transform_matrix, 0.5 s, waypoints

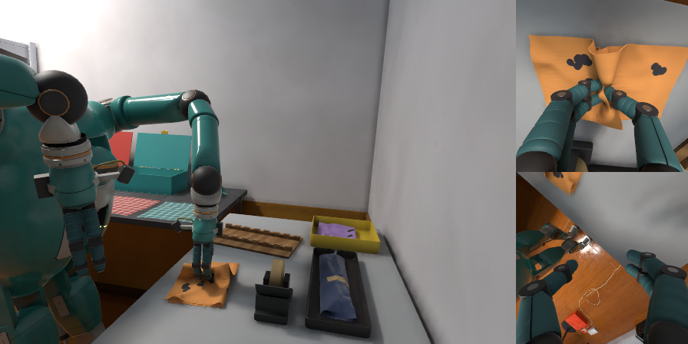R 360 -340 201, -1 21 -98, 64 -75 -16, 70, tips 0 -44 145, 12 43 146, -12 43 147. L 457 -39 28, 1 -1 -100, -6 100 -1, 0, tips 0 10 145, 12 -5 146, -12 -5 147. Base. Camera 694 -787 420, -15 97 -17, 99 16 5
right matrix: 0.765 0.643 -0.007 0.360 0.631 -0.748 0.207 -0.340 0.128 -0.162 -0.978 0.201; gripper: 0.070; thumb: 0.000 -0.044 0.145; index: 0.012 0.043 0.146; middle: -0.012 0.043 0.147
left matrix: -0.998 -0.058 0.005 0.457 -0.058 0.998 -0.006 -0.039 -0.005 -0.006 -1.000 0.028; gripper: 0.000; thumb: 0.000 0.010 0.145; index: 0.012 -0.005 0.146; middle: -0.012 -0.005 0.147
base: 0.000 0.000 0.000

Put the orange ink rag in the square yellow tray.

right matrix: 0.766 0.643 -0.007 0.360 0.631 -0.748 0.207 -0.340 0.127 -0.163 -0.978 0.201
left matrix: -0.999 -0.036 0.003 0.460 -0.036 0.999 0.000 -0.022 -0.003 0.000 -1.000 0.167; thumb: 0.000 -0.006 0.137; index: 0.012 0.007 0.141; middle: -0.012 0.008 0.141
